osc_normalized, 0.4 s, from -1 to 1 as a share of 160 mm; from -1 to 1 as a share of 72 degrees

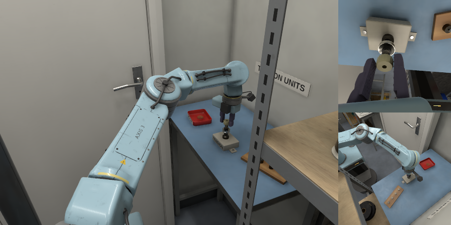R 599 435 105, 0 0 -100, 33 -95 0, 31. Camera 126 -249 609, 28 83 -49, 94 -35 -5

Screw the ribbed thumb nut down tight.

[0.052, 0.052, 0.004, 0.003, 0.004, 0.655, 0.14]
